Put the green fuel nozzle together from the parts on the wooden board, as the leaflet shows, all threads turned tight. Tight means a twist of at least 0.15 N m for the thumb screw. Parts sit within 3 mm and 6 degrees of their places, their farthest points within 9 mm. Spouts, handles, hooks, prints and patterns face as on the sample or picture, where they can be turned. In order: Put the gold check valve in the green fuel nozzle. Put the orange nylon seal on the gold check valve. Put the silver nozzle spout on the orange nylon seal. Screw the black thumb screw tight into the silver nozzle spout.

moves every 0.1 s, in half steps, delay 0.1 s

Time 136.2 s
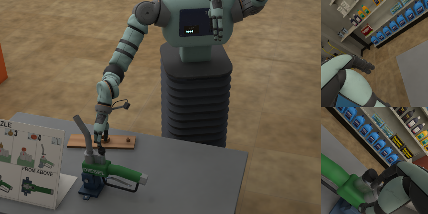C533 R446763596499600500465499406021t512513604i513558604m505536562e449741688 L549669634500600500488500599081t513510603i518411604m503410605e614626691

R523498501i500504501
R521498497i499507501
R519498491i499508501
R515496487i499508500
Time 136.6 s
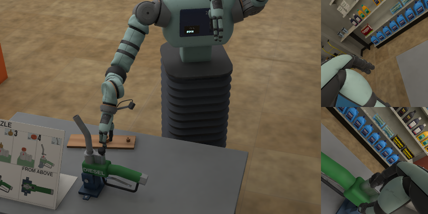C533 R450764595499600500465500406023t512513604i513560605m505536562e451742687 L549669634500600500488500599081t513510603i518411604m503410605e614626691

R509496481i499508500
R501498480i499508500
R494498481i499508500
R486496488
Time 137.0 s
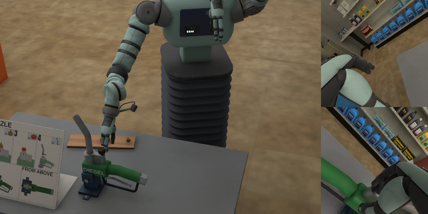C533 R451764590499600500466500406026t512513604i513566605m505536562e453740683 L549669634500600500488500599081t513510603i518411604m503410605e614626691

R481496493
R477496499
R477496504499500499500i499499500
R480496510i499497500
